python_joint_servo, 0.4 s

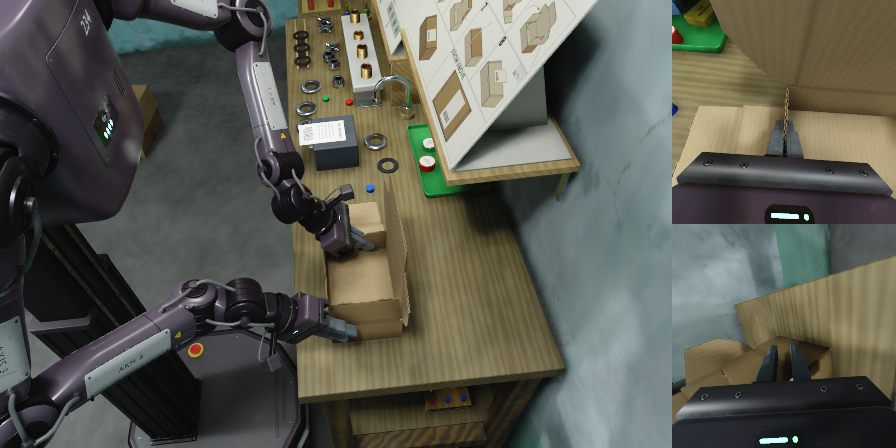R joints -19 22 -44 101 40 -27 113, 405 -125 67, 77 -2 -64, -63 13 -77, 18. L joints 50 31 -117 87 11 -55 102, 470 103 25, 67 -1 -74, -2 -100 -1, 2. Torso joints 897. Base. Camera 416 -567 916, -1 64 -77, 99 -8 -8
right.servo_j([-0.335, 0.386, -0.766, 1.755, 0.694, -0.476, 1.979])
right.gripper.move(0.018)
left.servo_j([0.880, 0.540, -2.040, 1.525, 0.194, -0.965, 1.788])
left.gripper.move(0.002)
torso.move(0.897)
base.move(0.000, 0.000, 0.000)

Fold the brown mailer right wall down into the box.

right.servo_j([-0.315, 0.396, -0.760, 1.794, 0.686, -0.520, 1.931])
right.gripper.move(0.072)
left.servo_j([0.878, 0.524, -2.051, 1.509, 0.204, -0.984, 1.781])
left.gripper.move(0.000)
